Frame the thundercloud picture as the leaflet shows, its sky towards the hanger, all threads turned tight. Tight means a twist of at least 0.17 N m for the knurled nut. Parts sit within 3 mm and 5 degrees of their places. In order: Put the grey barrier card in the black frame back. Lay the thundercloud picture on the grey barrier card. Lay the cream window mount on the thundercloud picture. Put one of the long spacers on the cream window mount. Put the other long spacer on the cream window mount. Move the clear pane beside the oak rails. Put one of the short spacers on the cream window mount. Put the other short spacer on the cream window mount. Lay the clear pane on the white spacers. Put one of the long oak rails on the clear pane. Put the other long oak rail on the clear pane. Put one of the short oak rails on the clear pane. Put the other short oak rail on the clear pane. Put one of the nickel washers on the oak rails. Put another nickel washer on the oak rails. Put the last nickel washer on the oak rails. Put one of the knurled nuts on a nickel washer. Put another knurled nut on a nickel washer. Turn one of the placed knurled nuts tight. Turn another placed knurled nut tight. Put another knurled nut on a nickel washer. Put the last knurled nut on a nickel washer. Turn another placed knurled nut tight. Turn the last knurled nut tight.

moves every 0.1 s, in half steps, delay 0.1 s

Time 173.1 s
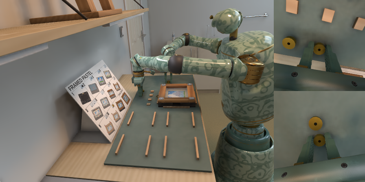C524 R545635575500600500402500520024e588571632 L495632528501600500482500402024e543572475

R503468499 L500468500
R503444499502500501500 L503444499
R503430497502496501500 L505430493500496500500
R507434488502480501500 L512432474500484500500
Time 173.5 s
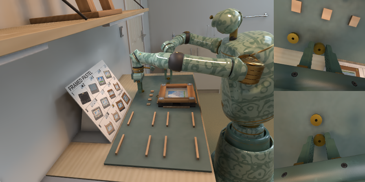C524 R545626575499600500402499520024e589568632 L495624528501600500483500402024e543569475

R511450476502460501500 L520448452500468500500e502448437
R514472463503438499500 L529470423500450500500e503446405
R517488453501424498500 L538488403500438500500e510448386
R517498449500418500500 L544498393500432500500
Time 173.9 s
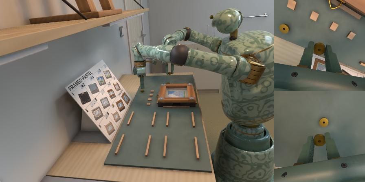C524 R547617569500600501401500485024e588560629 L499614516499600500511500401024e544558463

R519498449499414502500 L546500393501430498500
R521498450502414501500 L547502409501442498500
R519500449502414501500 L545506429499456497500
R519500449502416501500 L535508458498474499500
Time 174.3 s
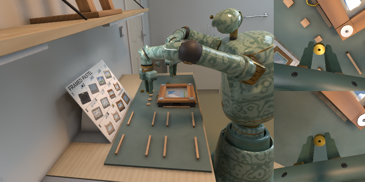C524 R551617558500600500430500428024e584558623 L509615495499600500553501415024e549550439

R519500449500414500500 L522508481498488499500
R519498449500414500500 L511504493
R518498451500414500500
R521498450500414500500
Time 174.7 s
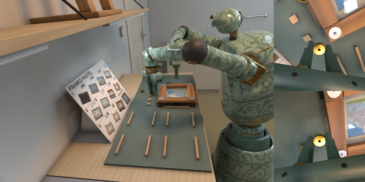C524 R554617547500600500488500401024e579555615 L513616491500600499560500420024e552548433

R521500450502418501500
R524504458502432501500
R526506465500446500500
R525506479498468499500 L502498501
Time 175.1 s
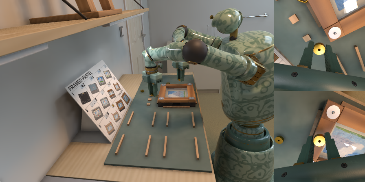C524 R559618537500600501543501410024e575553607 L513616491500600499560500420024e552548433

R519506490500488500500
R510504495
R504500500500500500500
R502498501
